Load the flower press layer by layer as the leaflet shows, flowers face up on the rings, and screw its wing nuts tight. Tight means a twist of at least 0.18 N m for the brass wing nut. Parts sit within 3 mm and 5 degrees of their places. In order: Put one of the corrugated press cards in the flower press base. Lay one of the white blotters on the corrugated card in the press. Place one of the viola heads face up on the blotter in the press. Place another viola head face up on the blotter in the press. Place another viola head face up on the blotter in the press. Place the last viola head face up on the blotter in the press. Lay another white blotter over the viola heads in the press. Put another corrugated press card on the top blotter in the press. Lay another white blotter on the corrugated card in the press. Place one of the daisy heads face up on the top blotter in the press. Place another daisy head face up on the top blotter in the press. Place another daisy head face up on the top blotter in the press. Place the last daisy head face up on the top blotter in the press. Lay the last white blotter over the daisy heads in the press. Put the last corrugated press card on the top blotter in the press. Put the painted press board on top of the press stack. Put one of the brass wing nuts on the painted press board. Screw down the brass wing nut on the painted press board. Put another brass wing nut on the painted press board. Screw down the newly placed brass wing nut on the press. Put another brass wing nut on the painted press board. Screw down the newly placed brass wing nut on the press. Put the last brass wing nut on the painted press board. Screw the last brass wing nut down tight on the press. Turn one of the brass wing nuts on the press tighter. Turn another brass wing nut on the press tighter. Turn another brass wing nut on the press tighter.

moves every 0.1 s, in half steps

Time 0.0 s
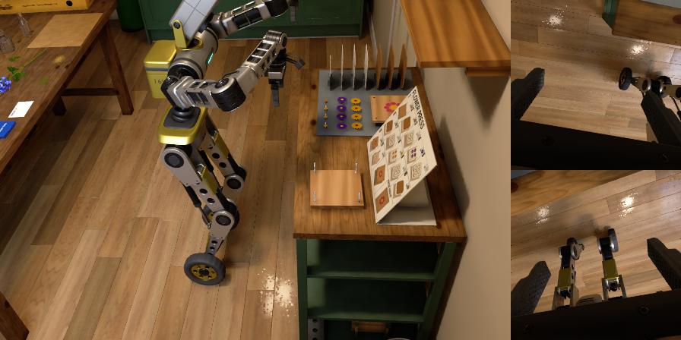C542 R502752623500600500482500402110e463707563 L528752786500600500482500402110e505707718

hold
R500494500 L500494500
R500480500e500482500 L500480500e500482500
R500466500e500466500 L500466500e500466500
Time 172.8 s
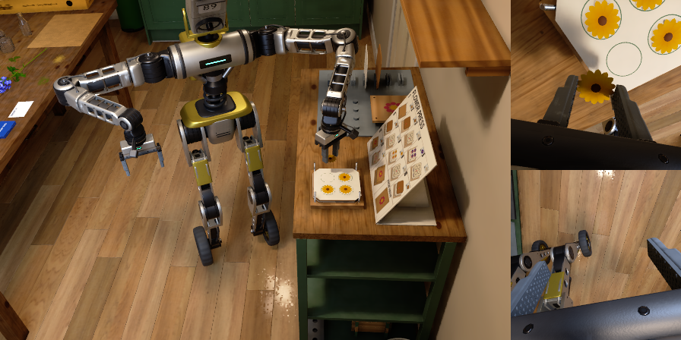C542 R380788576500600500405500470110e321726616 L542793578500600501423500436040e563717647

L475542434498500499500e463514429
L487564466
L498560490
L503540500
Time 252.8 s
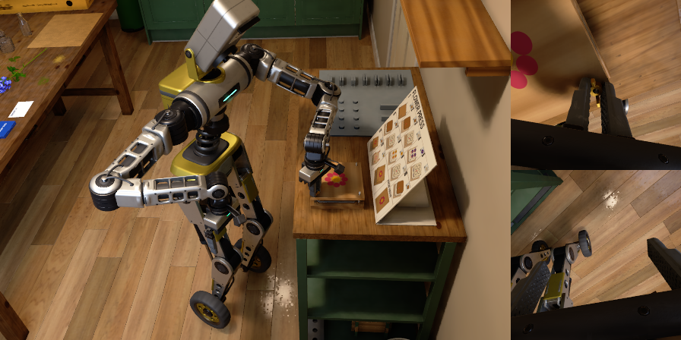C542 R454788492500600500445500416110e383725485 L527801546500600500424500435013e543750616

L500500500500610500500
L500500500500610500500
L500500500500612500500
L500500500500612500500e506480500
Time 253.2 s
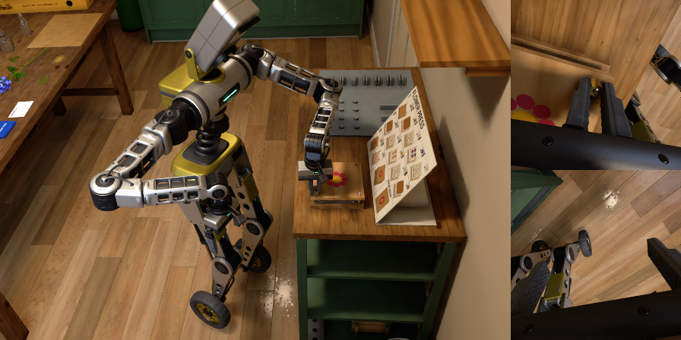C542 R454788492500600500445500416110e383725485 L527801546500600500400500502013e545747616

L500500500500610500500
L500500500500610500500
L500500500500610500500
L500500500500612500500
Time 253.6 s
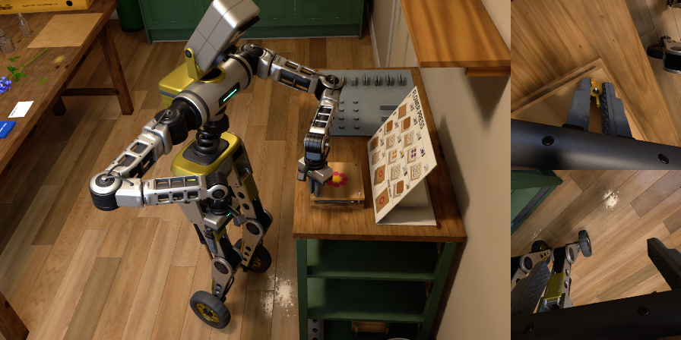C542 R454788492500600500445500416110e383725485 L527801546500600500442500581013e546743616

L500500500500612500500
L500500500500610500500e504480495
L500500500500610500500
L500500500500610500500
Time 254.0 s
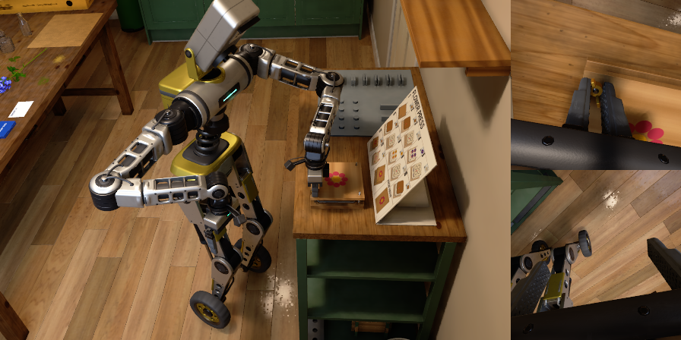C542 R454788492500600500445500416110e383725485 L527801546500600500521500598013e546740615

L500500500500610500500
L500500500500612500500
L500500500500612500500
L500500500500610500500
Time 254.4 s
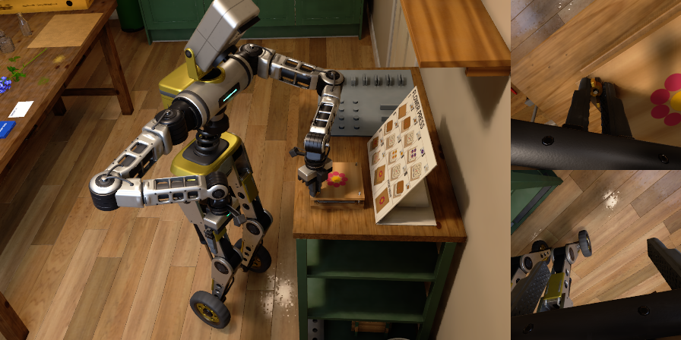C542 R454788492500600500445500416110e383725485 L527801546500600500586500551013e547738615

L500500500500610500500e501486496
L500500500500600500500
L500500500500562500500
hold
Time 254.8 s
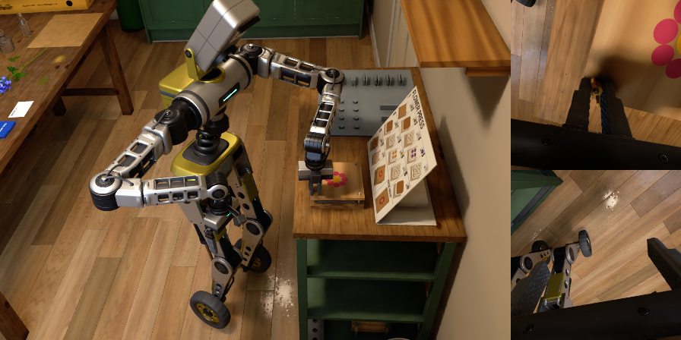C542 R454788492500600500445500416110e383725485 L527801546500600500600500495013e547736615

hold
L500500500500500500527
hold
hold
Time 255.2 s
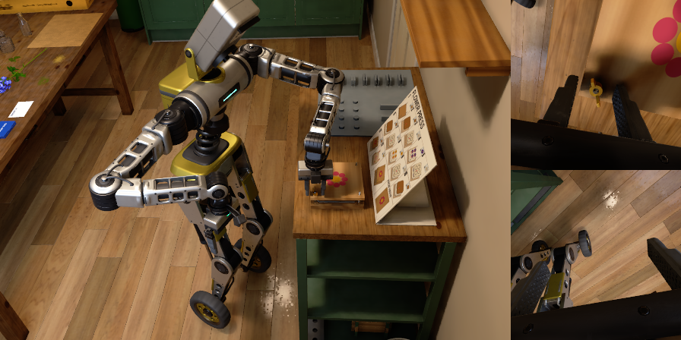C542 R454788492500600500445500416110e383725485 L527801546500600500600500495040e547736615

hold
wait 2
L502470507500496500500
L504446520500488500500
L510456553501464498500
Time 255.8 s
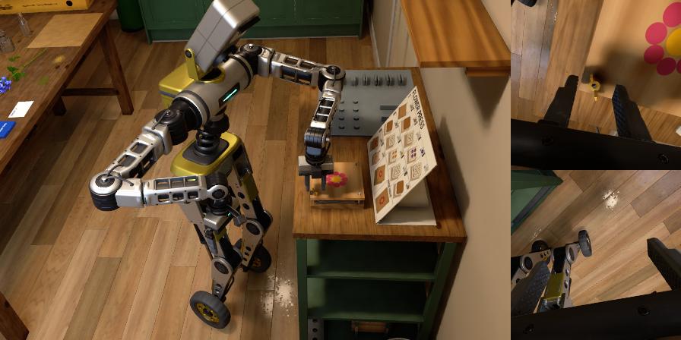C542 R454788492500600500445500416110e383725485 L527795548500600500600500499040e548734617

L517486588501442498500
L523502606500432500500e525496603
L522508610499432502500
L520508609502432501500
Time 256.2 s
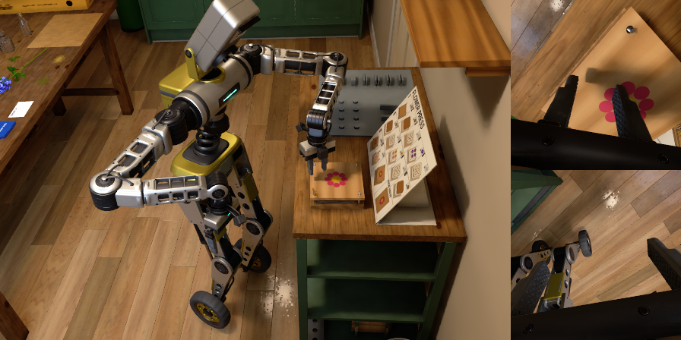C542 R454788492500600500445500416110e383725485 L531794569500600499590500544040e553733638

L522508607502430501500
L522508607502430501500
L522508607502430501500
L522508607503430500500
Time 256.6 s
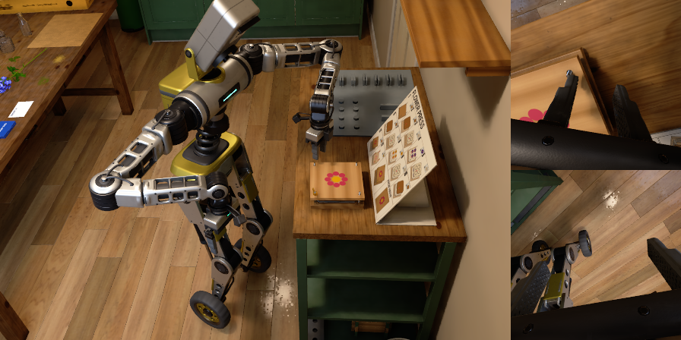C542 R454788492500600500445500416110e383725485 L535795592500600500555501583040e551733663

L520506606501430498500
L520508606500432500500
L522508607502432501500
L522508607502432501500
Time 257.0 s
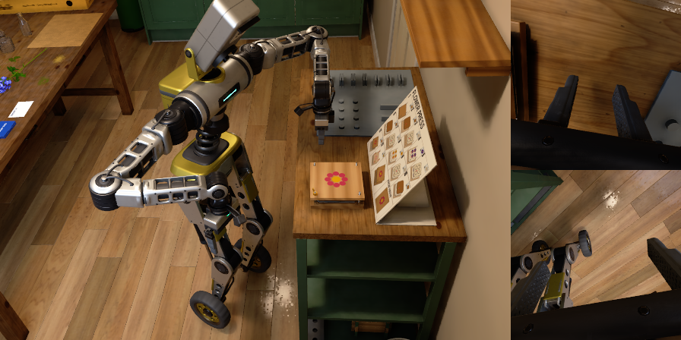C542 R454788492500600500445500416110e383725485 L539797613500600499512501599040e539731687

L522506607500432500500
L522506607500430500500
L522506607503430500500
L522508607503432500500
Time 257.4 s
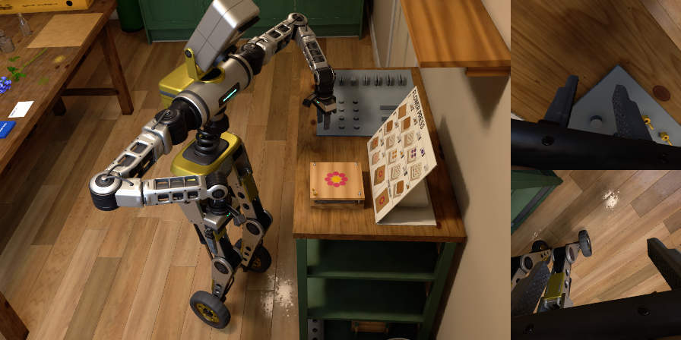C542 R454788492500600500445500416110e383725485 L544798639500600500455500589040e521725705

L522508607500432500500e416476549
L522508607500432500500e422484539
L520510601500434500500e430490530
L515524575500450500500e463490513
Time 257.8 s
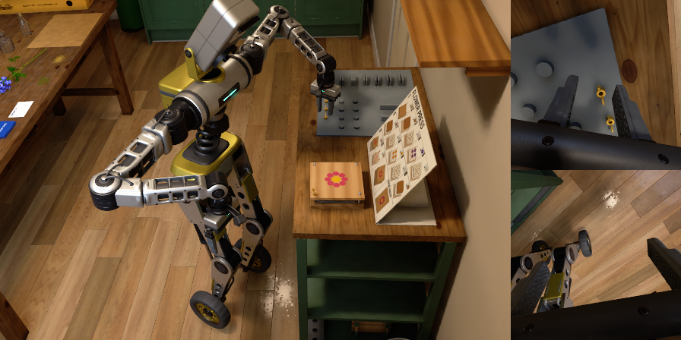C542 R454787492500600500445500416110e383725485 L548800659500600500420500560040e504721713

L508536549502470501500e489496504
L505526522
L502510507501498498500
L500500500501500498500
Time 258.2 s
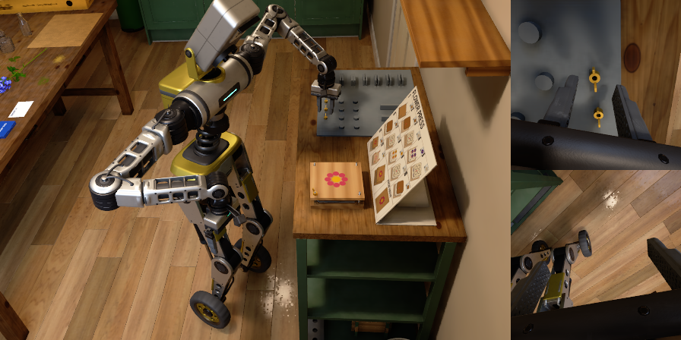C542 R454788492500600500445500416110e383725485 L550805669500600500410500544040e503720714

hold
L500502500500502500486
L500512500500508500500
L500522500500514500500
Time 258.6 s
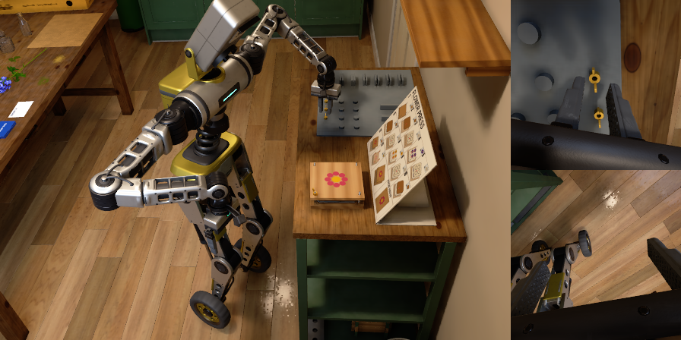C542 R454788492500600500445500416110e383725485 L550806669500600500411500546026e503720714

L501532498500512500500
L500536500500506500500
L500524500500502500500
hold
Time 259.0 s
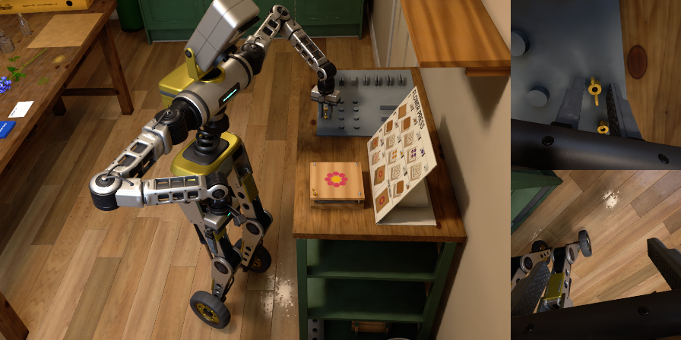C542 R454788492500600500445500416110e383725485 L550812668500600500414500551026e507721713

hold
hold
hold
L500500500500500500474
hold
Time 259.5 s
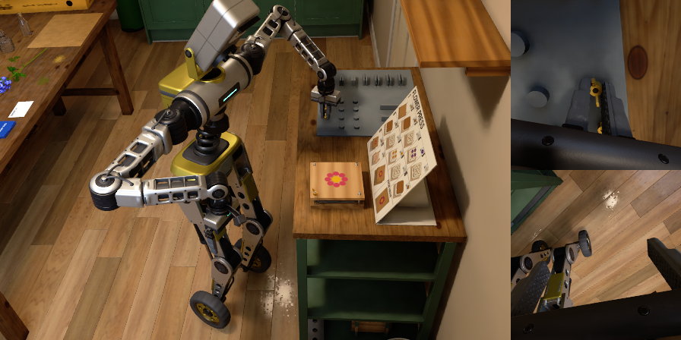C542 R454788492500600500445500416110e383725485 L550813668500600500414500551014e507721713

hold
hold
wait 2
L501468498500498500500
L501436493500492500500
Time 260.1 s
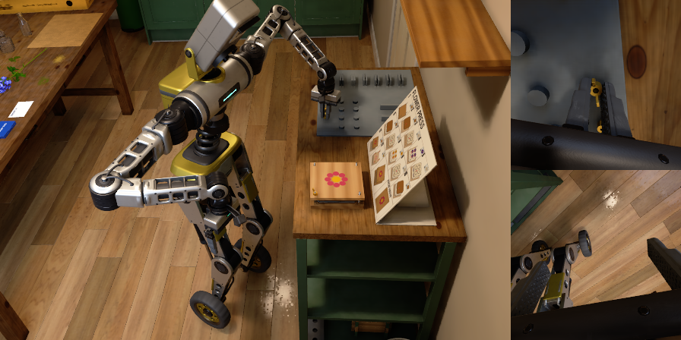C542 R454788492500600500445500416110e383725485 L550810668500600500414500550013e506720713

L505428473500468500500
L510436448500440500500
L513458432500420500500
L514482425500410500500
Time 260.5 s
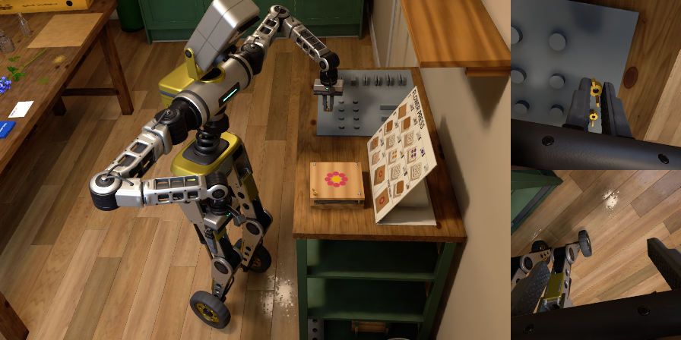C542 R454788492500600500445500416110e383725485 L552797659500600500401500513013e508721712

L513494422500406500500
L515496421500404500500
L515494421497404500500
L513494422497404500500
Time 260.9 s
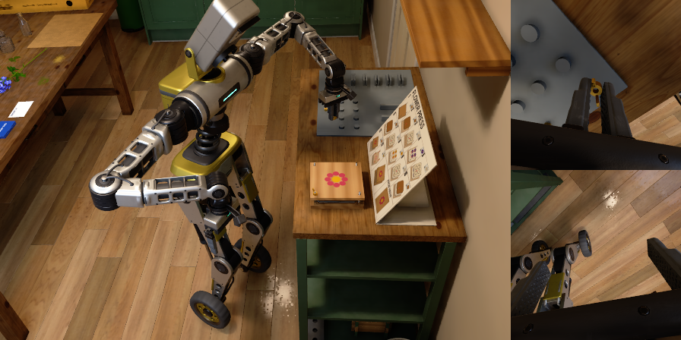C542 R454788492500600500445500416110e383725485 L555796644500600501412500453013e522725704

L515494424500404500500
L515494424500404500500
L513494422500406500500e556506443
L513494422498406499500
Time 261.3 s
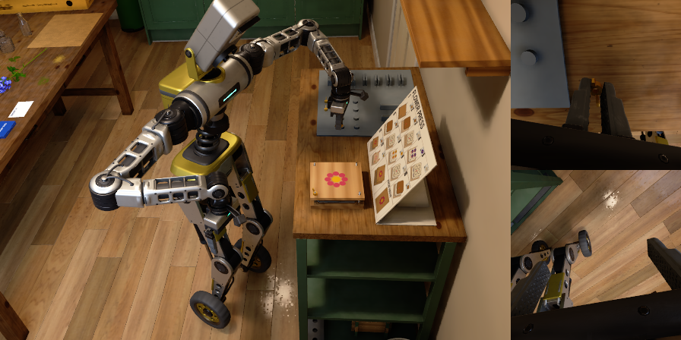C542 R454788492500600500445500416110e383725485 L558795625500600500472500404013e535728692

L516494422498404499500
L513496422500404500500
L513494422500404500500
L513494422498404499500
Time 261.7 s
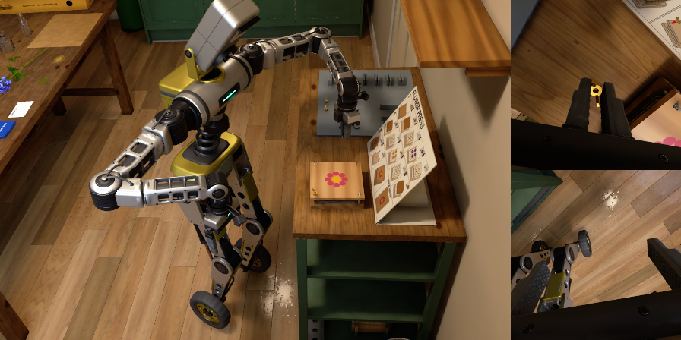C542 R454788492500600500445500416110e383725485 L561793608500600500541500409013e545730678

L513494422498404499500e530504431
L513494422500406500500e528498424
L515492424500406500500
L514496428498408499500
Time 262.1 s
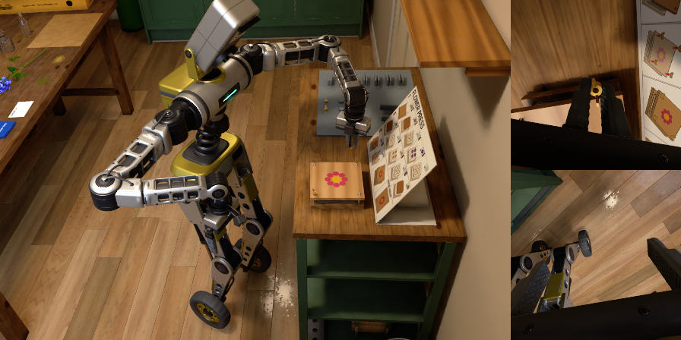C542 R454788492500600500445500416110e383725485 L565792591500600501591501458013e551731661

L511514444498430499500
L507530464498456499500
L503524484500478500500
hold
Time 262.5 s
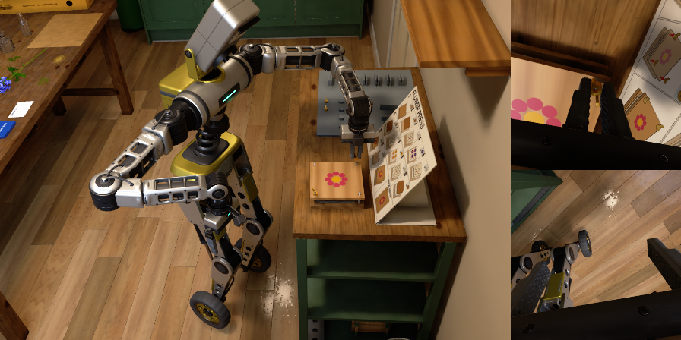C542 R454788492500600500445500416110e383725485 L566796582500600500600500494013e552734653

L500500500
hold
hold
L501502496
L501502490500502500500
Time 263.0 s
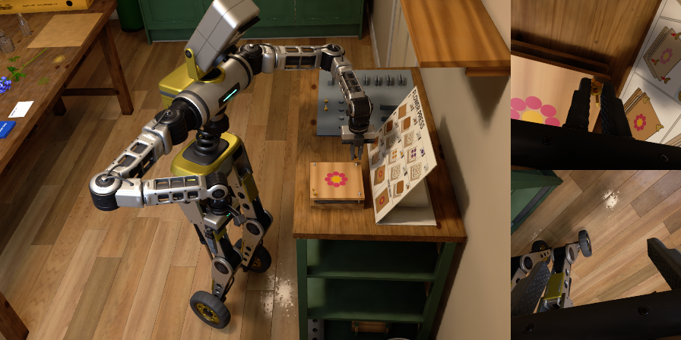C542 R454788492500600500445500416110e383725485 L566796582500600500600500495013e553734652

L502502488
L501504490500502500500
L501508493
L501510496
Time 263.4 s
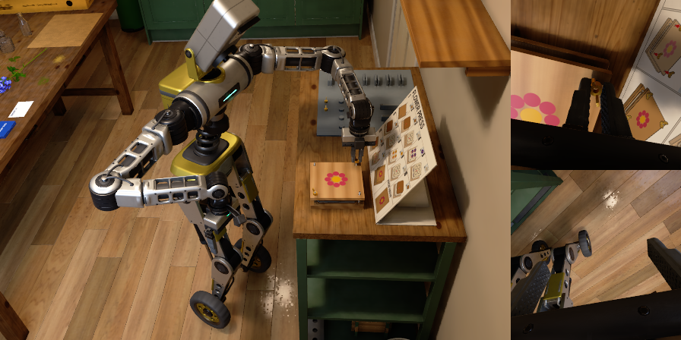C542 R454788492500600500445500416110e383725485 L567797580500600500600500493013e553735650

L501512498
L500512500
L500512500
L500510500
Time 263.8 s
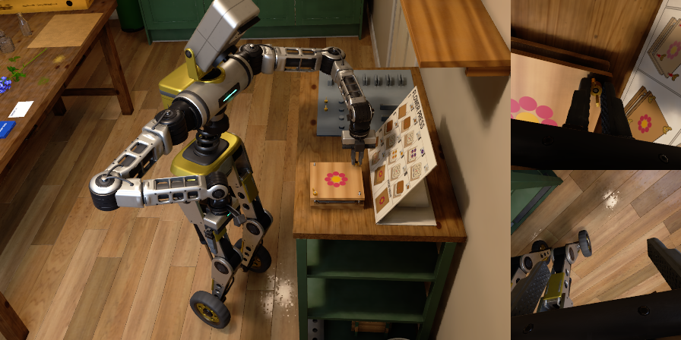C542 R454788492500600500445500416110e383725485 L567800580500600500600500493013e553736650

L500506500
L500506500
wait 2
L500506500500548500500
L500506500500594500500e501494498
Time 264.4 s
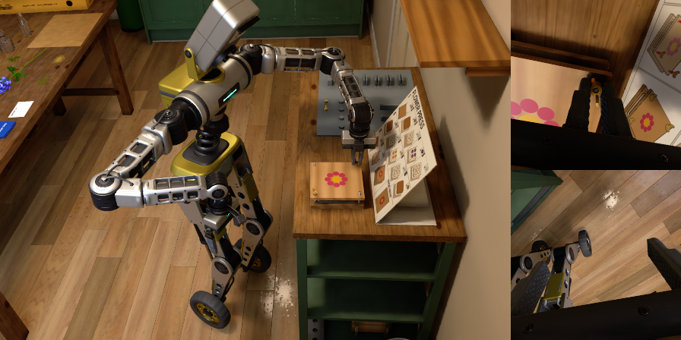C542 R454788492500600500445500416110e383725485 L567800580500600500598500480013e552736650

L500506500500612500500
L500506500500614500500
L499506502500614500500
L499506502500614500500e501492498
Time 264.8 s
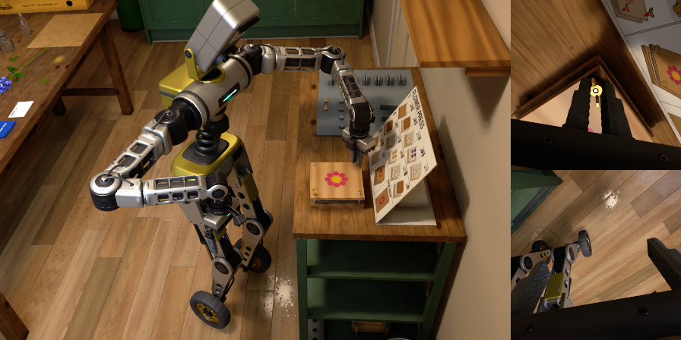C542 R454788492500600500445500416110e383725485 L567800580500600500560500420013e553735650

L499504502500614500500
L499504502502614501500
L499504502502614501500
L499504502500614500500e501492498
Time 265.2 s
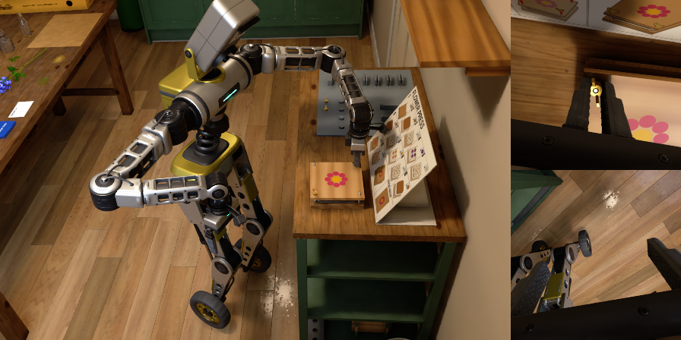C542 R454788492500600500445500416110e383725485 L567800579500600500470500405013e553734650

L499504502500614500500
L499504502502616501500
L499504502503616500500
L500504503501614498500
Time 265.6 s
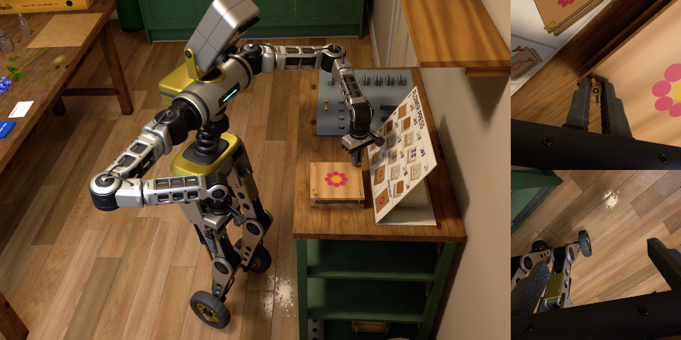C542 R454788492500600500445500416110e383725485 L567800579500600500409500459013e553733649

L500504503500614500500e500494503
L500504503500614500500
L500504503503614500500
L500502503503614500500
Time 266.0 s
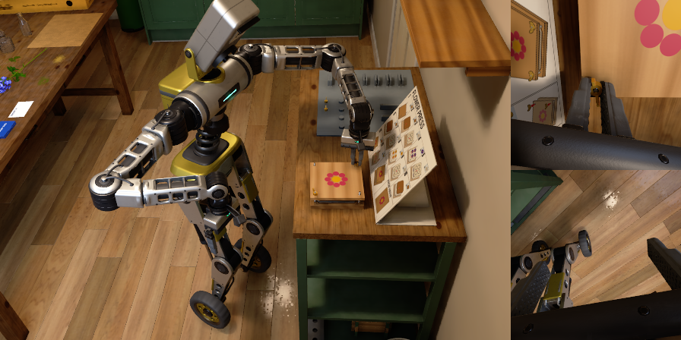C542 R454788492500600500445500416110e383725485 L567800579500600500409500541013e553732649

L500502503500614500500e500494503
L500502503500612500500
L500502503500612500500
L502502501501614498500e501494496
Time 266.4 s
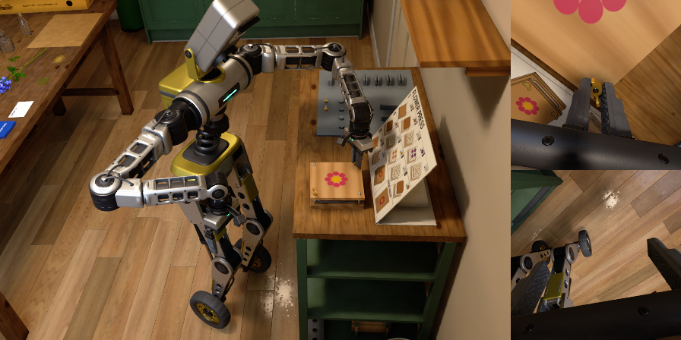C542 R454788492500600500445500416110e383725485 L567800579500600500470500595013e553731649

L502502501501614498500
L502502501500612500500
L502502501500612500500
L502502501500612500500e501494496
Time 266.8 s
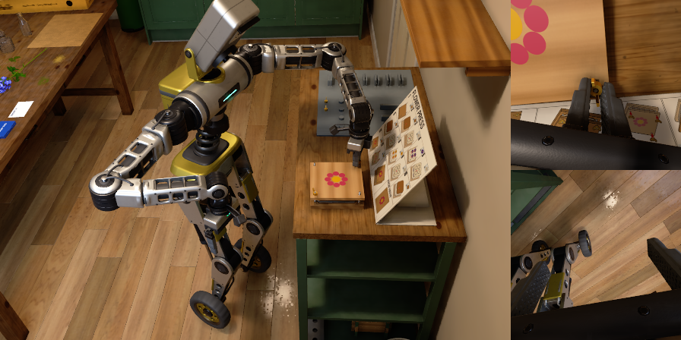C542 R454788492500600500445500416110e383725485 L567800580500600500542500591013e553731649

L502502501500612500500
L502502501500606500500
L500502500500566500500
L500502500500524500500
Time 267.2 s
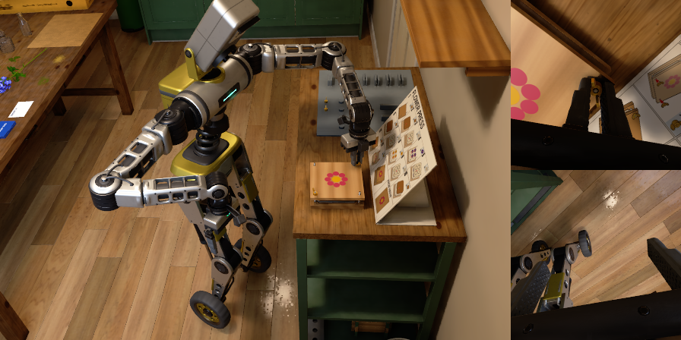C542 R454788492500600500445500416110e383725485 L567800580500600500595500533013e553730649

hold
hold
L500502500500500500527
hold
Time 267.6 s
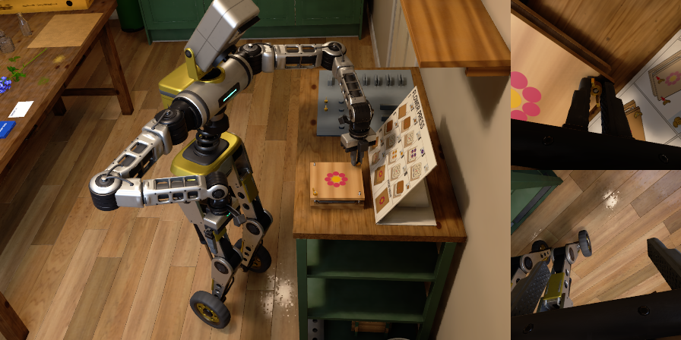C542 R454788492500600500445500416110e383725485 L567800580500600500595500530024e553730649

L500500500
hold
hold
hold
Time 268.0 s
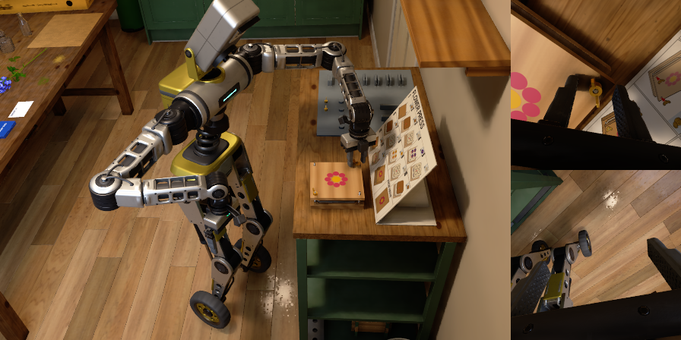C542 R454788492500600500445500416110e383725485 L567800580500600500595500530040e553730649

L500500500500492500500
L500500500500452500500
L500500500500410500500e501498496
L500500500500392500500
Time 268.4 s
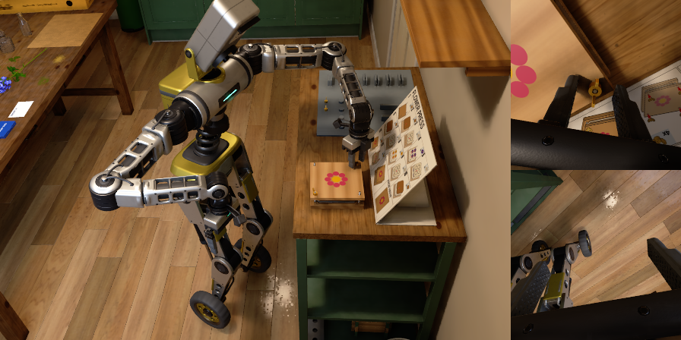C542 R454788492500600500445500416110e383725485 L567800580500600500579500561040e553730649

L501500498500388500500
L500500500500386500500
L500500500500386500500e500500500
L500500500500388500500
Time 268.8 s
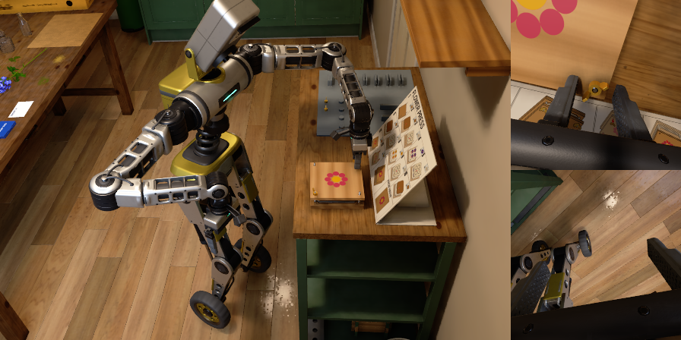C542 R454788492500600500445500416110e383725485 L567800580500600500497500600040e553731649

L500500500500388500500
L500502500500386500500
L500500500500386500500e501496496
L500500500500388500500
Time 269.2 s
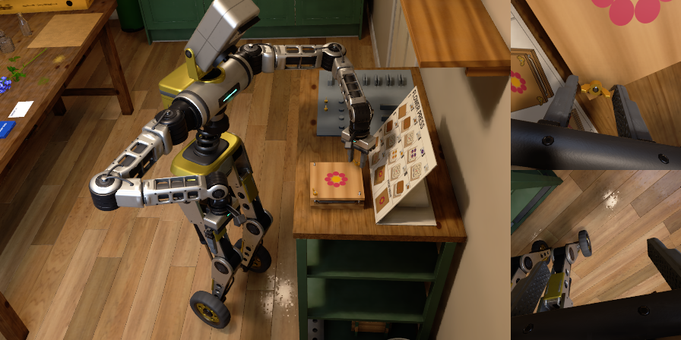C542 R454788492500600500445500416110e383725485 L567800580500600500423500564040e553731649

L498500499500388500500
L500500500500386500500
L500500500500386500500
L500500500500388500500e500500500
